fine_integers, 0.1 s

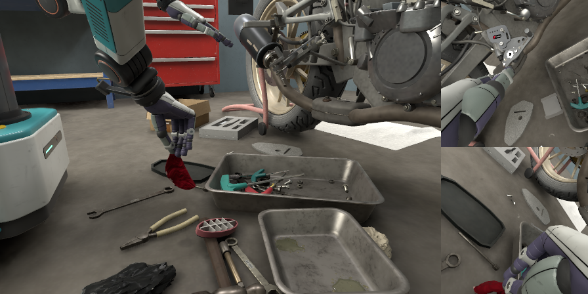R 372 -60 133, 4 -8 -100, 79 61 -2, 0, tips 17 50 121, 21 59 122, 5 48 123, -13 48 120, -28 50 106. L 480 140 342, 0 0 -100, -97 25 0, 27, tips 55 -104 74, 27 -141 91, 5 -150 97, -17 -141 93, -40 -120 81. Camera 282 -639 320, 31 90 -30, 94 -33 -2
37187,-6034,13272,13490,27581,-859,0,1704,4962,12089,2130,5907,12186,459,4808,12328,-1262,4816,11989,-2787,4991,10615,48030,13974,34229,-19153,24854,16,2653,5534,-10396,7409,2677,-14119,9112,466,-14980,9711,-1750,-14104,9270,-3967,-12016,8089

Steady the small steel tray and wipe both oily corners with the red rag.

37181,-6034,13265,13491,27582,-860,0,1748,6452,11224,2066,5291,12058,511,4160,12034,-1259,4848,11982,-2786,5036,10672,48027,13978,34217,-19154,24854,17,2655,5532,-10403,7400,2678,-14110,9081,484,-14973,9652,-1728,-14087,9304,-3968,-12027,8075
